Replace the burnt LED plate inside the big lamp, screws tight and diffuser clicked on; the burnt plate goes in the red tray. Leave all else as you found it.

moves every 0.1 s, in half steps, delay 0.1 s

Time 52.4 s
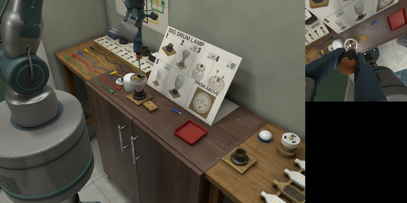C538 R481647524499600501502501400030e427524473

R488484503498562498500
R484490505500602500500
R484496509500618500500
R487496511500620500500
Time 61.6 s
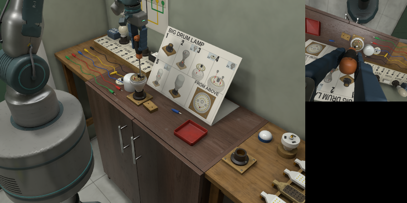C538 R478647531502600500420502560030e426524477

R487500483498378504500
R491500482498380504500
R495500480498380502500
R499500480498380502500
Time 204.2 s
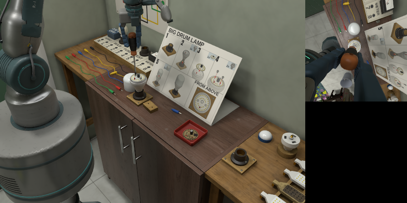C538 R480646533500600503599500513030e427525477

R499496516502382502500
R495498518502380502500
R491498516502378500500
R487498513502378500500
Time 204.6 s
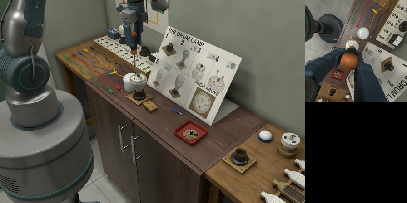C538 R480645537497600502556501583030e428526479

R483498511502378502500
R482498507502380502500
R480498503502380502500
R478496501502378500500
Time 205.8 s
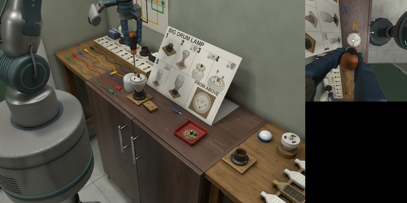C538 R471645535501600497412500452030e423524479

R505498480500378500500
R507496482500382500500
R507496486500406500500
R506498492500434498500
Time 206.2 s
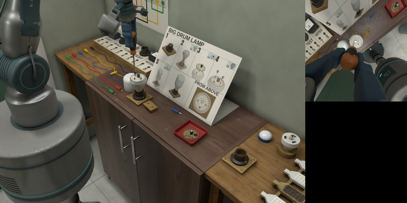C538 R472645532503600499480499402030e422523476

R504498496500462498500
R500498498500478498500
R498504498500490500500
R498510498
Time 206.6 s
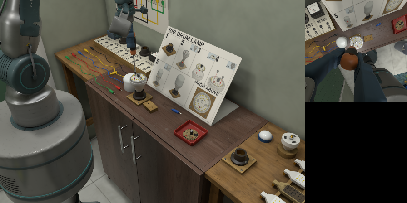C538 R474646531504600500506499400030e422523475

R498508498
hold
hold
R498502498500500500500
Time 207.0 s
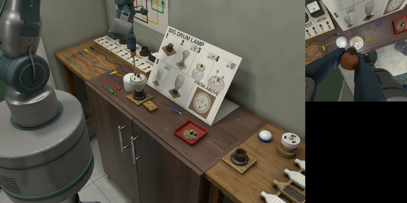C538 R474647531504600500506500400030e423523476

hold
hold
R490502503500548500500
R484502509500596500500
R481502513500620500500
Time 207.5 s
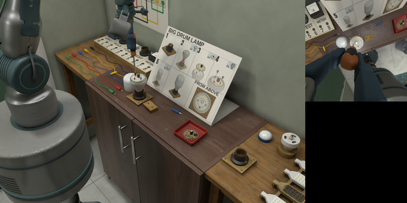C538 R473647532504600500495500400030e422523476

R487502515500622502500
R493502518502622502500
R497502518502620502500
R501502518502620500500
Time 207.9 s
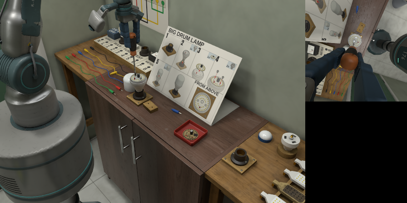C538 R471647535503600495420500440030e423524479

R503502518502620500500
R509502514504622498500
R511502513504622498500
R516502509504622498500
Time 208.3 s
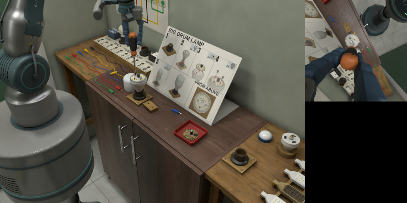C538 R472647539499600494402500522030e425526483

R518502507502620498500
R518502501502620498500
R518502497502622496500
R516502491502622496500
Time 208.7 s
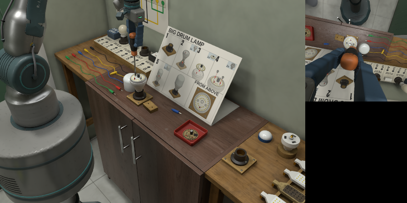C538 R476647540495600497464501593030e429528483

R517502489502622496500
R513502485500622496500
R511502483498622496500
R505502480498620496500
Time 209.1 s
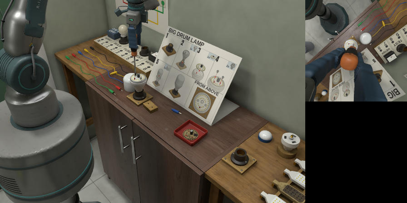C538 R479647538495600501539501592030e430528481

R501502480498620496500
R497502478498622496500
R495500480498612498500
R497492490
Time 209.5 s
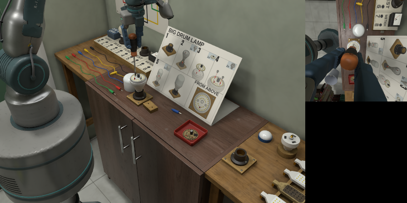C538 R480647534498600505596501530030e428526478

R498486502496500498500
R499484510498440498500
R499490514500398500500
R499496516502382500500
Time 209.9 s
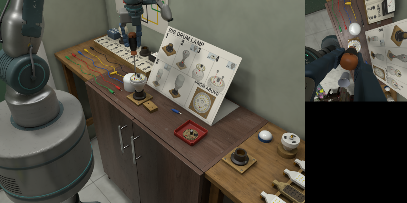C538 R480646534499600503598500521030e427525477

R495498518502380500500
R491498516502380500500
R487496513502378502500
R483496511502378502500
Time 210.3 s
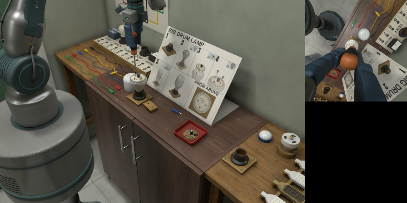C538 R479645538497600501546500589030e428526480

R482498507502378502500
R480500503502380500500
R480498501500380500500
R480496497500378500500
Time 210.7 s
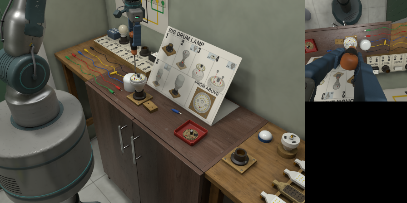C538 R476645540496600499460500592030e427527482

R482498493500378502500
R483498487500378502500
R485498485500378502500
R489496481500378500500
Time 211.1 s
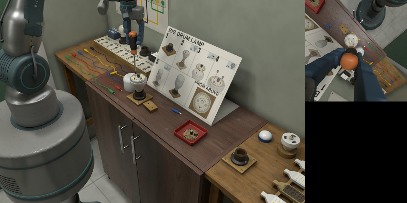C538 R473646539498600496404499527030e425526481

R493498482500378500500
R497498480500380500500
R501498480498380500500
R507498480500378500500
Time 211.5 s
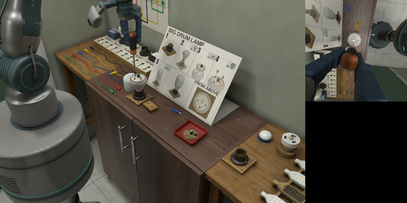C538 R471646535502600497418500442030e423524478

R509496484500382500500
R507496486500406500500
R504496492500434498500
R504498496500460498500
